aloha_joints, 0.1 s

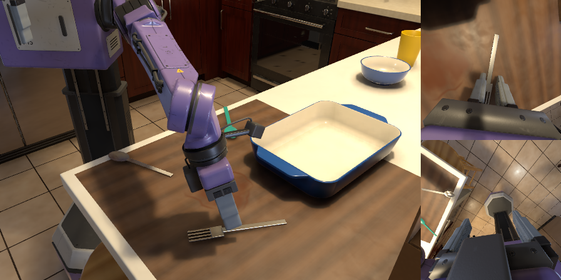R joints 139 1 72 76 106 109 -148, 416 80 1190, 0 0 -100, 0 -100 0, 94. L joints 103 18 -27 28 31 -76 -75, 652 565 957, 9 29 -95, 94 29 18, 24. Torso joints 750. Camera 1085 581 1398, -83 -9 -55, -10 99 -1
[1.806, 0.322, -0.472, 0.482, 0.534, -1.333, -1.315, 0.26, 2.423, 0.009, 1.256, 1.323, 1.853, 1.901, -2.585, 1.00, 0.750]

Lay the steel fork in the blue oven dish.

[1.767, 0.328, -0.464, 0.456, 0.535, -1.319, -1.312, 0.26, 2.423, 0.009, 1.256, 1.323, 1.853, 1.901, -2.585, 1.00, 0.750]
